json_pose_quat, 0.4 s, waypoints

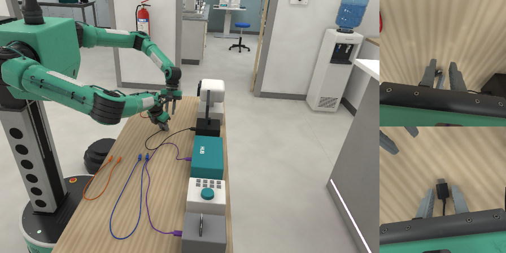R 576 76 838, 22 34 -91, 83 -56 -1, 33. L 594 172 881, -3 -34 -94, 99 -10 0, 25. Base. Camera 775 -1107 1573, -5 85 -52, 100 8 4
{"right": {"position": [0.576, 0.076, 0.838], "rotation": [0.101, -0.864, -0.459, -0.180], "gripper": 0.033}, "left": {"position": [0.594, 0.172, 0.881], "rotation": [0.119, 0.731, 0.659, -0.129], "gripper": 0.025}, "base": [0.000, 0.000, 0.000]}

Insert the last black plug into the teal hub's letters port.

{"right": {"position": [0.576, 0.074, 0.838]}}
